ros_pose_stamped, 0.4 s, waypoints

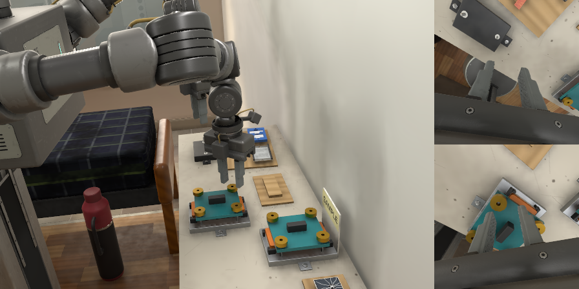R 511 -62 83, 1 0 -100, 79 -61 0, 33. L 441 180 152, 0 0 -100, 42 -91 0, 36. Camera 491 -902 592, -1 90 -44, 100 -3 -8
right_pose: {position: {x: 0.5112, y: -0.0620, z: 0.0831}, orientation: {x: 0.898, y: 0.441, z: 0.002, w: 0.001}}
right_gripper: {position: 0.0329}
left_pose: {position: {x: 0.4406, y: 0.1803, z: 0.1522}, orientation: {x: 0.977, y: 0.214, z: 0.002, w: 0.002}}
left_gripper: {position: 0.0360}

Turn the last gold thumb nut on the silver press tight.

right_pose: {position: {x: 0.5155, y: -0.1253, z: 0.0750}, orientation: {x: 0.717, y: 0.697, z: -0.001, w: -0.002}}
left_pose: {position: {x: 0.4409, y: 0.1795, z: 0.1522}, orientation: {x: 0.977, y: 0.212, z: 0.002, w: 0.002}}
